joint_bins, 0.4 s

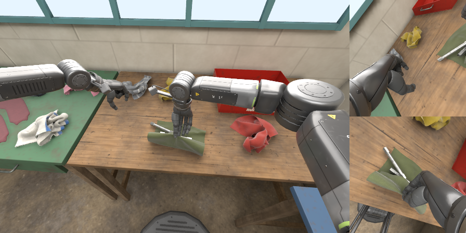R joints 89 12 -97 83 -94 82 -101, 436 26 880, -58 7 -81, 80 -11 -59, 0, tips 16 33 124, 21 46 124, 5 44 124, -13 58 120, -27 49 109. L joints 112 57 -123 97 90 -36 14, 544 278 934, 0 0 -100, -89 45 0, 31, tips 15 -15 124, 15 -79 125, 6 -43 75, -10 -40 66, -22 -39 60. Torso joints 286. Base. Head 4 46. Camera 96 8 1374, 66 5 -75, 7 -100 0

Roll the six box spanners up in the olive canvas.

136 133 125 163 114 128 160 0 128 128 128 128 128 128 128 128 128 128 128 128 128 128 128 128 128 128 128 128 128 128 84 128 128 128 128 128 128 128 128 128 128 128 128 128 128 128 128 128 128 128 128 128
